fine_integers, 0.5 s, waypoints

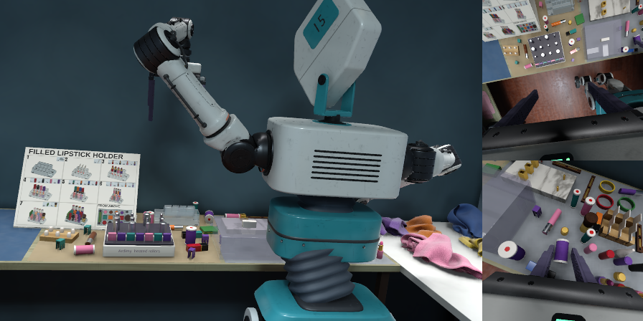R 431 -159 827, 55 15 -82, 28 -96 1, 44. L 306 398 1242, 0 0 -100, 0 -100 0, 128. Base. Camera -1090 427 1390, 97 -17 -18, -15 -98 9
43131,-15871,82671,-28960,-4181,-9056,4405,30569,39846,124178,31409,28,31,12800,0,0,0

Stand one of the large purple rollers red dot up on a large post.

43153,-15899,80473,-28954,-4219,-9055,262,30541,39864,124151,31408,29,32,12800,-1,1,0
